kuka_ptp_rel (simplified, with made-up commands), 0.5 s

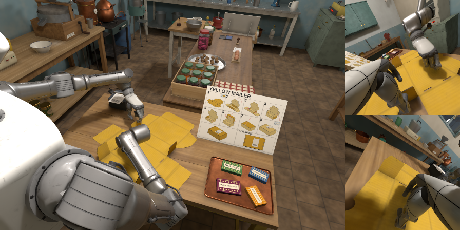R joints 29 12 -56 97 36 -65 -8, 505 100 18, -1 -2 -100, 28 96 -2, 21, tips 15 25 122, 17 77 124, 7 47 80, -11 43 71. L joints 57 32 -50 50 111 -83 -77, 669 176 87, -23 -14 -96, 11 98 -17, 21, tips 15 -25 122, 17 -77 124, 7 -47 80, -11 -43 71. Torso joints 811. Base. Camera -33 -444 885, 68 37 -63, 51 -86 5

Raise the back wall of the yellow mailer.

R: GRIP(20.2)
L: PTP_REL {A1 1.16, A2 -1.62, A3 0.39, A4 -4.18, A5 -0.36, A6 -1.10, A7 -1.96}
L: GRIP(21.0)
